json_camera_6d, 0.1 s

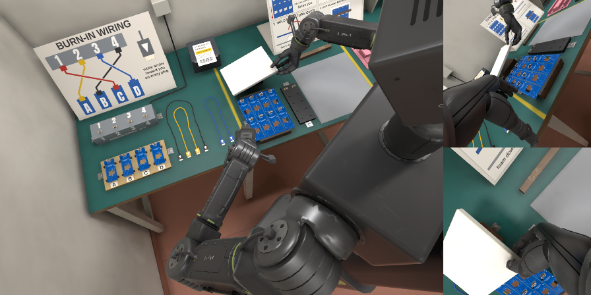R 200 -302 1039, -79 47 38, 52 21 82, 8, tips 13 26 104, 17 46 105, 3 46 105, -11 48 102, -24 43 92. L 96 -11 930, 10 33 94, -8 94 -32, 79, tips 13 6 104, 18 -85 106, 3 -85 105, -10 -86 102, -23 -82 89. Base. Camera 1738, -9 -41 -91
{"right": {"position": [0.200, -0.302, 1.039], "rotation": [-0.307, -0.856, 0.417, 0.525, 0.213, 0.824], "gripper": 0.008, "thumb": [0.013, 0.026, 0.104], "index": [0.017, 0.046, 0.105], "middle": [0.003, 0.046, 0.105], "ring": [-0.011, 0.048, 0.102], "little": [-0.024, 0.043, 0.092]}, "left": {"position": [0.096, -0.011, 0.930], "rotation": [0.992, 0.040, -0.120, -0.077, 0.944, -0.321], "gripper": 0.079, "thumb": [0.013, 0.006, 0.104], "index": [0.018, -0.085, 0.106], "middle": [0.003, -0.085, 0.105], "ring": [-0.010, -0.086, 0.102], "little": [-0.023, -0.082, 0.089]}, "base": [0.000, 0.000, 0.000]}

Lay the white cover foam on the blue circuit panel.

{"right": {"position": [0.217, -0.260, 1.000], "rotation": [-0.322, -0.850, 0.417, 0.521, 0.208, 0.828], "gripper": 0.000, "thumb": [0.014, 0.038, 0.101], "index": [0.017, 0.040, 0.103], "middle": [0.003, 0.043, 0.104], "ring": [-0.011, 0.049, 0.102], "little": [-0.023, 0.043, 0.092]}, "left": {"position": [0.096, -0.011, 0.929], "rotation": [0.992, 0.041, -0.118, -0.077, 0.944, -0.321], "gripper": 0.079, "thumb": [0.013, 0.006, 0.105], "index": [0.018, -0.085, 0.106], "middle": [0.003, -0.086, 0.105], "ring": [-0.011, -0.086, 0.102], "little": [-0.024, -0.085, 0.087]}, "base": [0.000, 0.000, 0.000]}
